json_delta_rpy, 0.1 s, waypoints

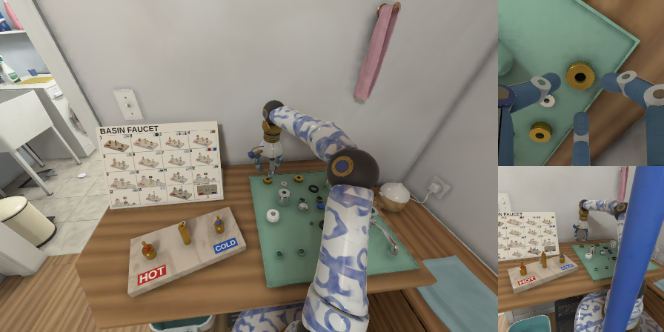R 602 -23 70, 0 1 -100, 100 -3 0, 47, tips 0 -32 147, 27 16 146, -28 16 146. Base. Camera 25 139 570, 77 -11 -62, -14 -99 0

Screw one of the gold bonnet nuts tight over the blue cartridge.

{"arm": {"position": {"x": -0.1, "y": 0.5, "z": -5.5}, "rotation": {"roll": -0.2, "pitch": -0.4, "yaw": -0.1}, "thumb": {"thumb_x": 0.0, "thumb_y": 0.3, "thumb_z": 0.0}, "index": {"index_x": -0.4, "index_y": -0.1, "index_z": 0.0}, "middle": {"middle_x": 0.5, "middle_y": -0.3, "middle_z": 0.0}}, "base": {"forward": 0.3, "left": -0.2, "turn_left": 0.0}}
